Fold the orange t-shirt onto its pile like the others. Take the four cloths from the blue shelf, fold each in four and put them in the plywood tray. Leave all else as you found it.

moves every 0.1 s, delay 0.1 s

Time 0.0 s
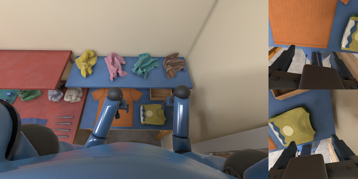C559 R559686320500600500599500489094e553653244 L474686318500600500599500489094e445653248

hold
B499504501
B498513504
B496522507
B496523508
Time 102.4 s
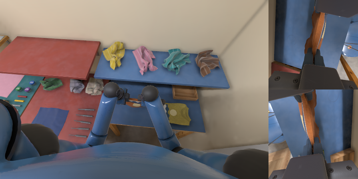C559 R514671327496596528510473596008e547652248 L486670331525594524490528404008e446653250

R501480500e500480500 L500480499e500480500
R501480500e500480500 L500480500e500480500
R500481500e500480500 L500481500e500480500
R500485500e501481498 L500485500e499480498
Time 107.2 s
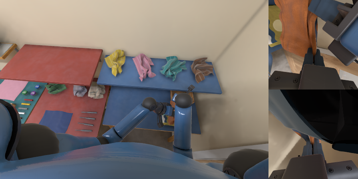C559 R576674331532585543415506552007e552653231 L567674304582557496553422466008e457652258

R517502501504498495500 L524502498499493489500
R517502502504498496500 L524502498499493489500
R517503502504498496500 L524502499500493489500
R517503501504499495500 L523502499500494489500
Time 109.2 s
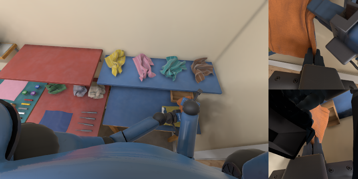C559 R592676331541574553414513549007e550652225 L589677304595528515531407478008e463651258

hold
hold
hold
hold
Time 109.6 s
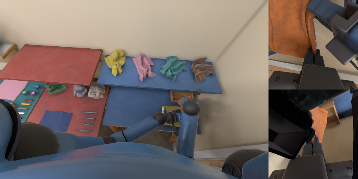C559 R592676331541574553414513549007e550652225 L589677304595528515531407478008e463651258

hold
hold
hold
hold
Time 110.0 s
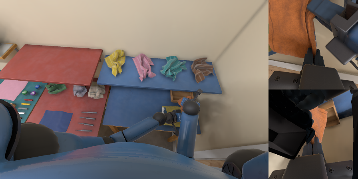C559 R592676331541574553414513549007e550652225 L589677304595528515531407478008e463651258

hold
hold
hold
hold
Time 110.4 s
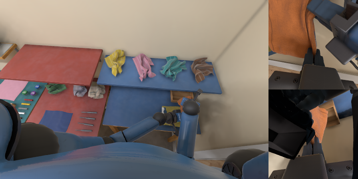C559 R592676331541574553414513549007e550652225 L589677304595528515531407478008e463651258

hold
hold
hold
hold
hold
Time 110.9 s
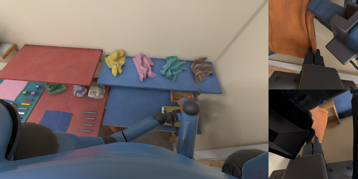C559 R592676331541574553414513549007e550652225 L589677304595528515531407478008e463651258

hold
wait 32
R509500498500501498500 L509499496497505496500
R519500494499502496500 L518500492493509493500
R522500493499503495500 L520500491492510492500
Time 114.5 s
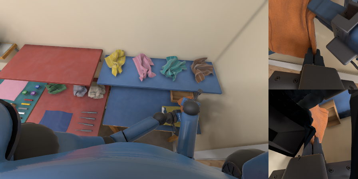C559 R595676330543574552414515550007e550652225 L592677303596525509527406481008e467650261

R520501494499503495500 L519500491492510492500
R516501495499503495500 L516500493491510492500
R513500496498503495500 L512499494491511492500
R509500497498504495500 L507499495492511492500
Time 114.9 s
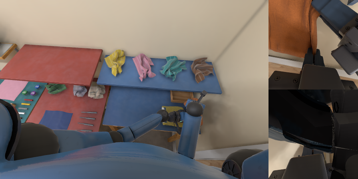C559 R603677327551571548418522553007e549652225 L600677299599514493513401491008e476646267

R504500498499503495500 L504500497492510493500
R501502499499500496500 L502501498496505496500
R499504500499497498500 L500503499500500499500
R496505501499495499500 L498505498502498500500
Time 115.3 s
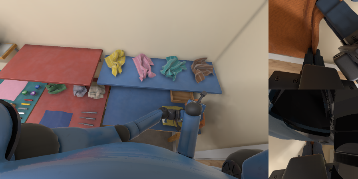C559 R605677326556569545421529554007e549652225 L601677299598505483504400498008e481643270

R495507501499495499500 L496507498503497500500
R493510501499495499500 L494509499503497500500
R490511502499495499500 L492511500502497500500
R490512503499495499500 L490513501502497500500
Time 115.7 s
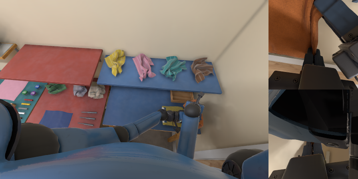C559 R603682327553569548417531547007e548652223 L600681299599505488505400495008e479645269

R494508502 L490513501503497499500
L493508500
hold
L499501499
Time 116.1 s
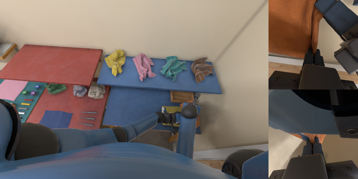C559 R601684327552569549416532544007e549652221 L597685299600505492504400492008e477645268

hold
hold
hold
hold
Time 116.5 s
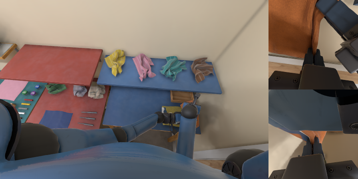C559 R601684327552569549416532544007e548652222 L596686299600505492505400492008e477645268

hold
hold
hold
hold
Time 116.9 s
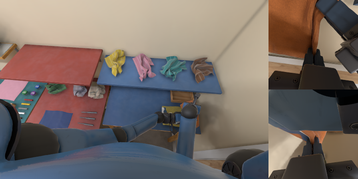C559 R601684327552569549416532544007e548652222 L596686299600505492505400492008e477645268

hold
hold
hold
hold
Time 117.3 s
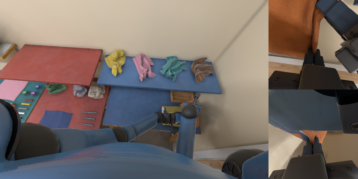C559 R601684327552569549416532544007e548652222 L596686299600505492505400492008e477645268

hold
hold
hold
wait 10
R507505499501505499500 L501499500501499497500
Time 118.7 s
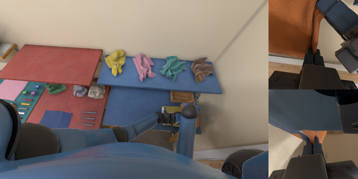C559 R601684327552569549416532544007e548652222 L596686299600505492505400492008e477645268

R514510497503510499500 L503499501502497495500
R515512496503512498500 L503500501502496494500
R514511497503513498500 L502500501502496494500
R511510498503513498500 L501500501502496494500
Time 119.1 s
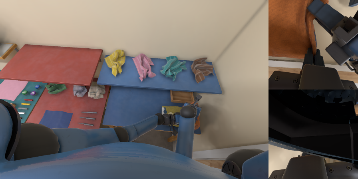C559 R607689326562566542426531559007e549652224 L597686300600497497497401489008e480644269

R508509498503512498500 L501501500502497493500
R506507499503512498500 L500501500503497493500
R504506500503511498500 L499500501503496494500
R501505501501505498500 L499500500
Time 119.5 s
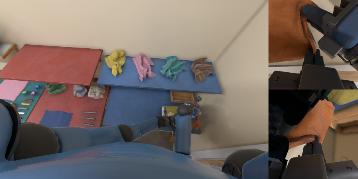C559 R609692325569564534437531571007e550653227 L598687301599490502490401486008e485641270

R499504501499498498500 L498500499500499500500
R497503501499494498500 L496501499
R495503502499493497500 L494502499500500501500
R492503503498493497500 L492504500
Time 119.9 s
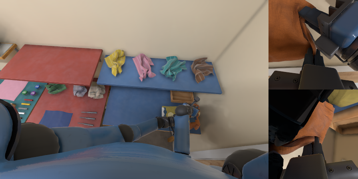C559 R608694325570562535436534569007e551653227 L597688301599490504490401486008e485641270

R491504503498493498500 L491505500500501501500
R489503504498493498500 L490506501499501502500
R486502504498492498500 L489507501499500502500
R483502505499492498500 L487507501
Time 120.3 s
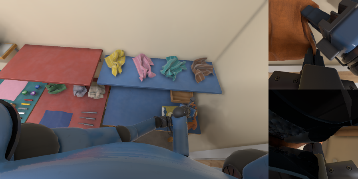C559 R602695326568561540430539560007e551652224 L592691302600493504494401487008e480644269

R481502505499493498500 L486507501500500501500
R479502505498493498500 L485509501499500502500
R477501505497493498500 L485509502499500502500
R474501506497493498500 L484510502499500502500
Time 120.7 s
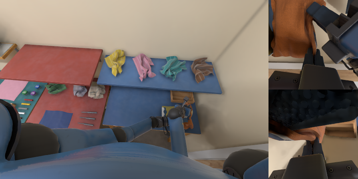C559 R595696328566560545426542553007e552652223 L587694303600496504496401488008e477646268

R474501506498494498500 L485509501
R484500504499496499500 L490506501
hold
R500500500
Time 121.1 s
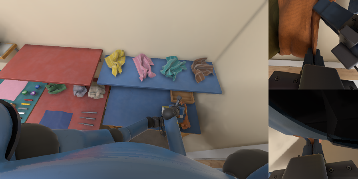C559 R586696330564560548423545546007e554652223 L582698303600497504498401489008e473647267

hold
hold
L500500499500500500500
hold
hold
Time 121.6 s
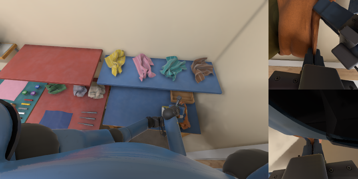C559 R586696330564560548423545546007e554652223 L582698303600497504498401489008e473647267

hold
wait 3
R493504501496499500500 L494505501500499502500
R487509503492499499500 L489511502499499504500
R486510504491500499500 L487513503499499505500
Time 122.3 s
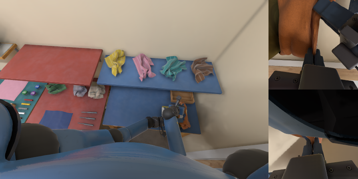C559 R585697331564561547423546545007e554652224 L581699303600499505499401488008e472647267

R486510503491500500500 L487512503499499505500
R486511503490499500500 L487512502499498505500
R487511503490499500500 L489511502499498506500
R488510502491500499500 L489510502499499506500
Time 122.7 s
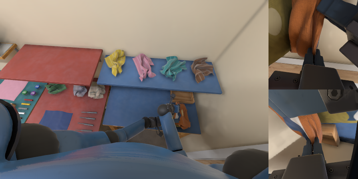C559 R578702332564567537423553536007e554653233 L575705304599508507508401490008e466650264

R488510502491500499500 L489511502499499505500
R489510502491499500500 L489511502499498505500
R489510502490499500500 L490509502499498505500
R489510502490500500500 L490509502499498505500
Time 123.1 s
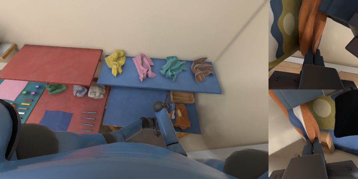C559 R573707333564571528424558528007e552653240 L570710305598516509517402492008e462651262

R490509502491500500500 L490509501499499506500
R490509502493500500500 L490509501499499505500
R490510502494501500500 L491508502500499503500
R491510502494501500500 L491508501500499503500
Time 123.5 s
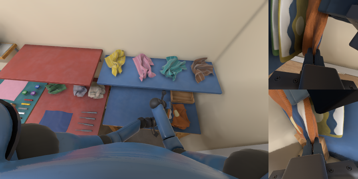C559 R569711334565574520424561521007e550653246 L566713306597523511523403494008e460651260

R492509502494501500500 L492508501499499503500
R492509502495501501500 L492507502499499503500
R492509502495501501500 L492506502500500503500
R492509502494500500500 L492506501500500503500
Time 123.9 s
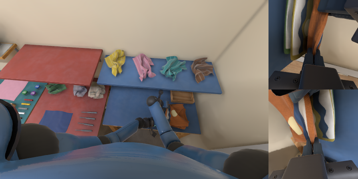C559 R565716335565575511424563517007e548651255 L562717307595527512528404494008e458652259

R493509501495500500500 L493506500499499503500
R496505500497501501500 L496503500
R498501500 L499501500500500501500
hold
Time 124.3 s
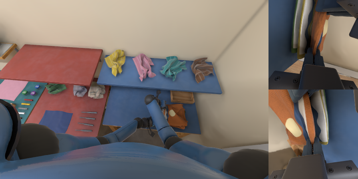C559 R563719335565576506424564514007e546650258 L560719307595530512531405495008e457652258

hold
hold
R500500500
hold
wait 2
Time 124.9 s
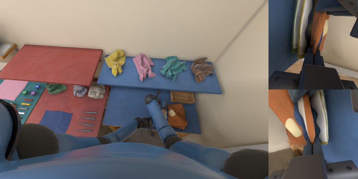C559 R563719335564576506424563514007e546650259 L560719307594530512531405495008e457652259

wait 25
R499500500500499500510 L499499500500500500505
R499499500500500500514 L499498500500500500514
R499499500 L500498500
R499499500500500500519 L500497500500500500524
R499499500
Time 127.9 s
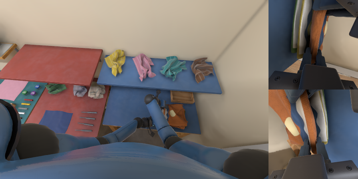C559 R562718335564576506424563514021e546650259 L560718307595530512531405495020e456652258

R499499500 L498502500
L499501500
R499500500 L499500500
hold
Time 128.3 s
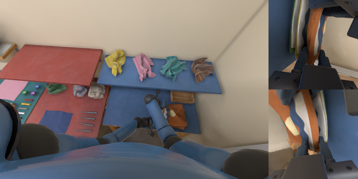C559 R562718335564576506424563514032e546650259 L559717307595530512531405495031e455652258

R498499500 L498500500
R497498500500498499500 L497499500
R495497500501497498500 L495498499
R493496500501497497500 L492496499
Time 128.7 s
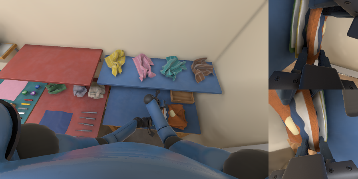C559 R561718335565576507424564513032e546650258 L559717307595530512531405495032e454652257

R491494500501497497500 L490495498
R489493499501497497500 L488494498
R488493498501497497500 L485494498
R488492498501497497500 L484492498
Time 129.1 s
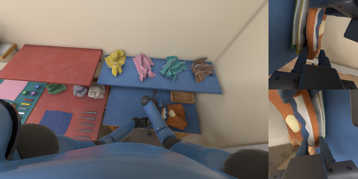C559 R557716335568573511426567510032e545651257 L554715307594531512531405495032e451653254

R489491498501497497500 L483492497
R490491498501497497500 L482492497
R492491497502497498500 L482492498
R493491496505498503500 L482492498501499503500
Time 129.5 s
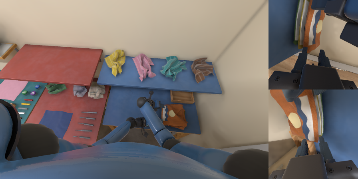C559 R552712334570569515429570508032e544651256 L547712306594531512531405495032e445653248

R493490496508500508500 L482492497501498506500
R494489495510501511500 L480490498501497507500
R495488494511501511500 L478489498501497507500
R495488493511501510500 L476489498502498507500
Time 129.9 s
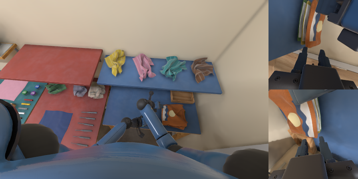C559 R549707332562575526421559516032e549653245 L537707305591539516540408495032e437652238

R494487493511501510500 L475489498502498508500
R495486492511501510500 L474489498501498508500
R495485491510501510500 L473488498501498507500
R496485490510501510500 L471487498501497507500
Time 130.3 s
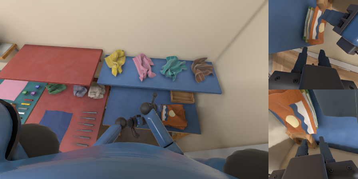C559 R546701329550578538414543526032e554653234 L525702304585549519551414494032e432650228

R496486490510501510500 L472487499501497506500
R498491494506501506500 L483492499501499504500
hold
R500500501
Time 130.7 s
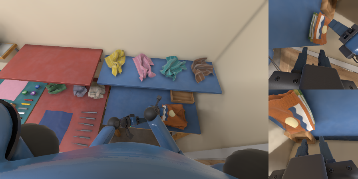C559 R545696326542578546410529532032e558653229 L516698304581555522557418494032e431648223

hold
hold
hold
hold
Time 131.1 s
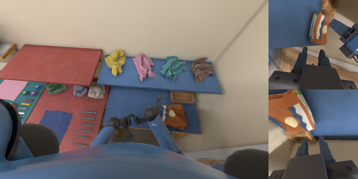C559 R545696325542579546410529532032e558653228 L516698303581555522557418494032e431648222

hold
hold
L500500500
hold
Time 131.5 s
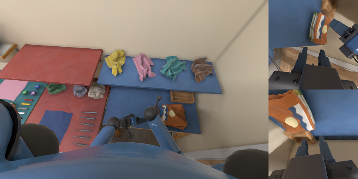C559 R545696326542579546410530532032e557653228 L516698303581555522557418494032e431648222

hold
B496500500
B484500500
B472500500
